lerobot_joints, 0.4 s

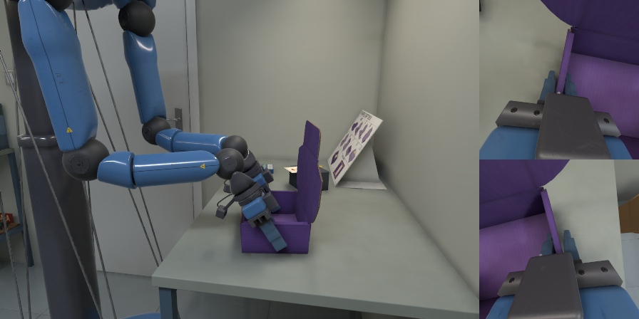R joints -13 0 92 -14 -61 15, 549 -153 32, 55 -8 -83, -1 -100 10, 21. L joints -25 3 89 -23 -68 34, 531 89 29, 53 15 -84, 12 -99 -11, 18. Torso joints 757. Base. Camera 544 -873 412, -12 96 -24, 99 12 0
{"right_j1.pos": -13.3, "right_j2.pos": 0.4, "right_j3.pos": 92.2, "right_j4.pos": -13.8, "right_j5.pos": -61.4, "right_j6.pos": 15.3, "right_grip.pos": 22, "left_j1.pos": -25.4, "left_j2.pos": 2.8, "left_j3.pos": 89.3, "left_j4.pos": -22.9, "left_j5.pos": -67.8, "left_j6.pos": 34.4, "left_grip.pos": 20, "t1.pos": 756.6, "forward.pos": 0.0, "left.pos": 0.0, "turn_left.pos": 0.0}

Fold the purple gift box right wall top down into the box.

{"right_j1.pos": -14.5, "right_j2.pos": 0.2, "right_j3.pos": 88.8, "right_j4.pos": -17.3, "right_j5.pos": -58.8, "right_j6.pos": 19.8, "right_grip.pos": 18, "left_j1.pos": -25.3, "left_j2.pos": 3.1, "left_j3.pos": 88.2, "left_j4.pos": -23.7, "left_j5.pos": -67.2, "left_j6.pos": 35.0, "left_grip.pos": 18, "t1.pos": 754.8, "forward.pos": -0.1, "left.pos": -0.1, "turn_left.pos": 0.0}
